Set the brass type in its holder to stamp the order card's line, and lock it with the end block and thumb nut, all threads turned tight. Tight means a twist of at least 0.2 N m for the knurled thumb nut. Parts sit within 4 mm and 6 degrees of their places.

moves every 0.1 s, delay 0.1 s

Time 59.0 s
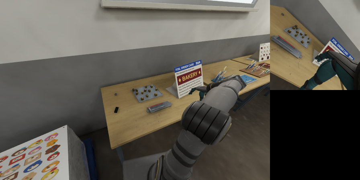C539 R598602359500600500482500598081t513490603i518589604m503590605e544551286

hold
Rm500499500
Ri498500500m500484499
Ri496500500m500463488
Ri496500500m501453468
Ri497500500m502464463
Rm501484473
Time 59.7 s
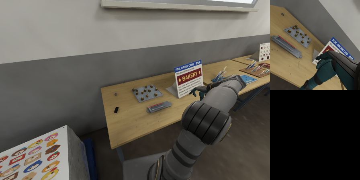C539 R598602359500600500482500598065t513490603i514589604m504545585e544551286

hold
Rm500498494
Rm500499495
B503496504
B511488515
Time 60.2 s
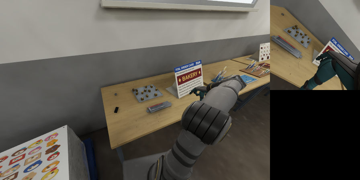C539 R598602359500600500482500598061t513489603i513589604m505536563e544551286

B523476529
B533467541
B539461549
B540460551
B536463547
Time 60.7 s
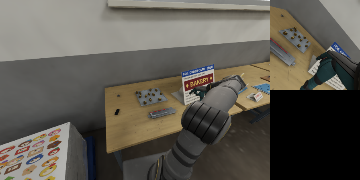C539 R598602359500600500482500598061t513489603i513589604m505536562e543552283

B529470538
B519480525
hold
hold
R498498498
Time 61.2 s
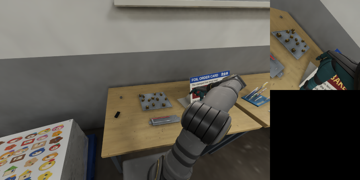C539 R598602359500600499482501598061t513489603i513589604m505536562e544552285

hold
hold
hold
R493503504500501500500t500501500i500499500
R485507508500503501500t500506501i500494501
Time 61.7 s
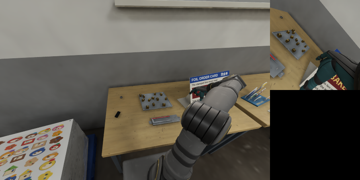C539 R598602359500600500482500598061t513489603i513589604m505536562e544551286

R472513516500507502500t500512501i500489501
R461518522499512503500t500515501i500485501
R452521526499516504500t500513500i500486500
R448523528500519504500t500512500i500487500
R446524528501521504500t500513500i500489500
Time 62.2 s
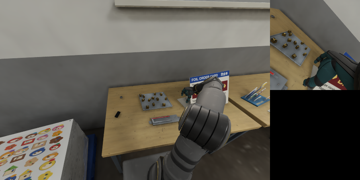C539 R583609367496600499497501600035t513506604i513571605m505536562e540550282

R446525529501523505500t500511499i500491499
R446525529501525506500t499500500i500499500
R447525529501526506500t500502500i500499500
R447524529502526506500t501510498i501489498m500500499
R447524528503526505500t500501500i499499500m501500500
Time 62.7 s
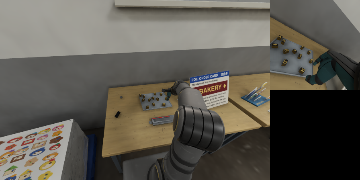C539 R559620380489599503533501594022t513515604i513563605m505536562e535549281

R446524528504526505500t500506499i500494499
R446524528504525505500t499496501i499505501
R447523529504523504500
R450523528503521504500
R455522525503518503500
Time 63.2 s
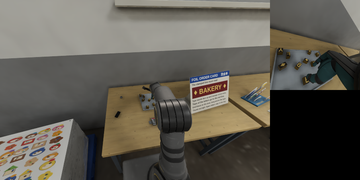C539 R535630393485598513565500576018t512518604i513561605m506536562e525553291

R461521521503515502500
R469520516502511501500
R477519512502507501500
R487517508501504501500
R494513504
